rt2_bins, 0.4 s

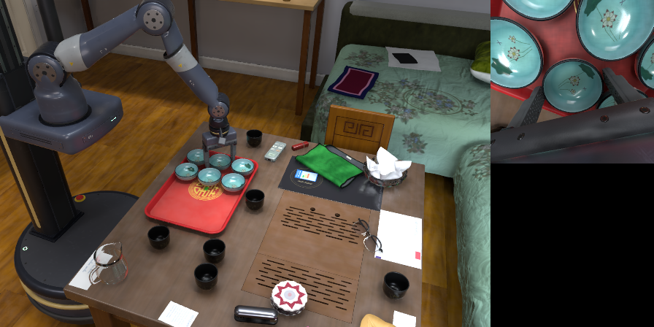R 518 199 33, -1 -1 -100, -67 -75 1, 87. Base. Camera 1055 -883 930, -30 74 -60, 92 38 1

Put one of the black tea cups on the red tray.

0 128 129 134 128 128 128 27 128 128 128
